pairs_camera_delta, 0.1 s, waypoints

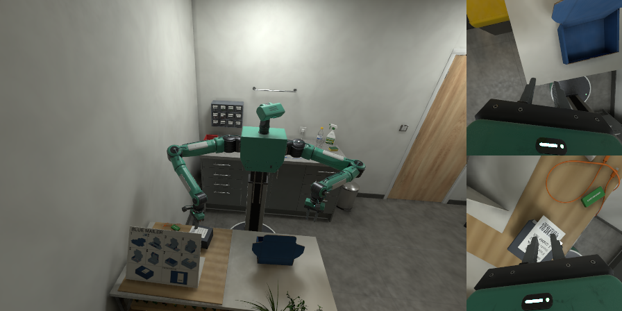R -252 462 1419, -21 91 36, -58 -41 71, 26. L 486 395 1345, -10 94 34, -89 -23 38, 36. Base. Camera 2122, 2 -87 -49

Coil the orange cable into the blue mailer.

R: position x=-93 y=-6 z=+14 rotation rx=+1.4 ry=+12.8 rz=+3.7 | L: position x=+0 y=+0 z=+0 rotation rx=+0.0 ry=-0.5 rz=-0.2 | base forward=+0 left=+0 turn_left=-0.1
